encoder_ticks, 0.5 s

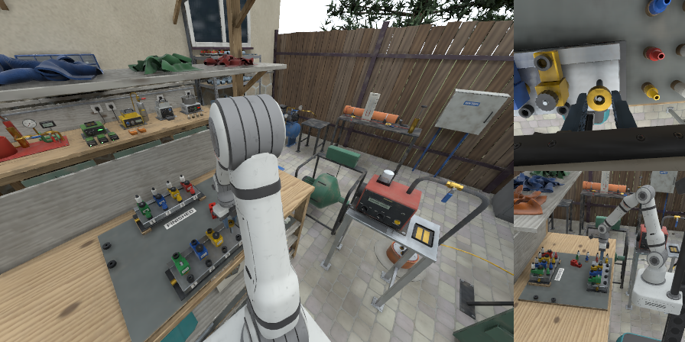R joints 14 15 129 0 36 -23, 437 -92 125, 0 0 -100, 16 -99 0, 32. Torso joints 540. Base. Camera -6 97 728, 65 -49 -58, -60 -80 0
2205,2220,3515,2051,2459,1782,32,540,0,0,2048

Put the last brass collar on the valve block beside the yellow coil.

2205,2298,3536,2052,2360,1780,23,540,0,0,2048
